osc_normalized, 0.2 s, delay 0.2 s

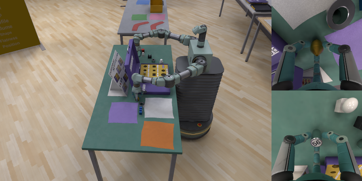R 649 -320 43, 0 0 -100, -86 51 0, 34, tips 0 -25 147, 21 12 147, -22 13 147. L 611 377 28, 0 0 -100, 0 100 0, 40, tips 0 27 147, 24 -14 147, -25 -14 147. Base. Camera 485 1786 1354, 7 -75 -66, -100 -7 -4

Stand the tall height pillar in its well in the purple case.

[0.000, 0.000, 0.000, 0.000, 0.000, 0.000, 0.81, 0.000, 0.021, -0.016, -0.039, -0.021, -0.022, 0.034, -0.021, -0.022, 0.000, 0.000, 0.000, 0.000, 0.000, 0.000, 0.73, 0.000, -0.022, -0.009, -0.014, 0.008, -0.010, 0.015, 0.009, -0.010, 0.000, 0.000, 0.000]
